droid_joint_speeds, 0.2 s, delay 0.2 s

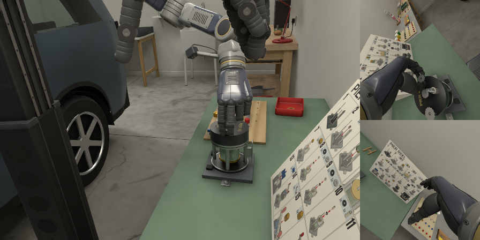R joints 93 49 -53 121 60 -100 1, 368 -394 1248, 0 0 -100, 100 0 0, 96, tips 15 -12 123, 21 106 124, 4 106 125, -13 107 122, -28 104 102. L joints 19 52 -89 70 82 -52 -53, 431 -60 994, 1 1 -100, 9 100 1, 16, tips 16 -31 124, 24 -61 126, 6 -62 125, -10 -42 56, -22 -42 51. Torso joints 817. Base. Camera 387 -644 1288, -11 90 -42, 99 8 -8

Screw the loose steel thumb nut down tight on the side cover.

[0.01, -0.01, 0.00, 0.01, 0.00, 0.00, 0.00, 0.00, 0.000, 0.000, 0.000, 0.000, 0.000, 0.000, 0.000, 0.000, 0.000, 0.000, 0.000, 0.000, 0.000, 0.000, 0.000, -0.84, 0.31, 0.18, -1.11, 0.39, -1.00, -1.79, 0.99, 0.000, 0.000, 0.000, 0.000, 0.000, 0.000, 0.000, 0.000, 0.000, 0.000, 0.000, 0.000, 0.000, 0.000, 0.000, 0.001, 0.000, 0.000, 0.00]
